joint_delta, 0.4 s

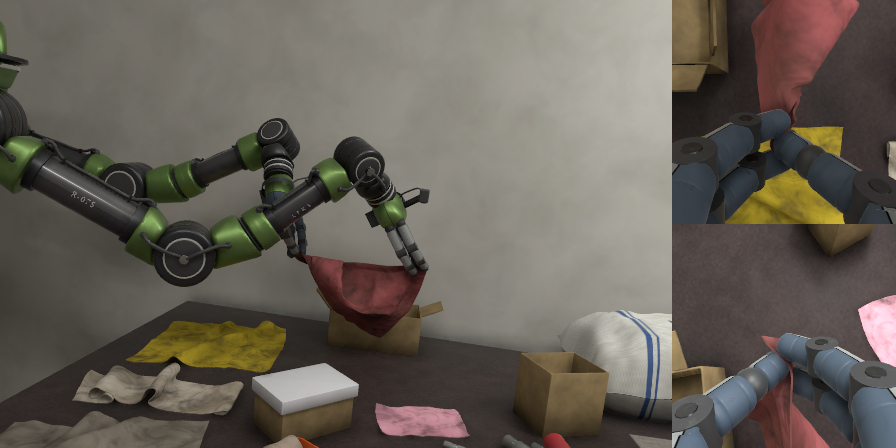R joints 20 54 74 25 -84 110, 798 -472 226, 38 -38 -84, -70 -71 0, 0, tips 0 -6 147, 12 5 148, -12 7 148. L joints -38 67 51 43 -101 90, 624 -299 225, 23 -23 -94, -71 -71 0, 0, tips 0 1 144, 12 -5 148, -12 0 146. Torso joints 346. Camera 80 -1264 444, 55 83 -14, 84 -54 8

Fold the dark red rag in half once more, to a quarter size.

R501499501502501500500t500512494i500489495m500491496 L500500500500500501500t500480488i500521488m500517490
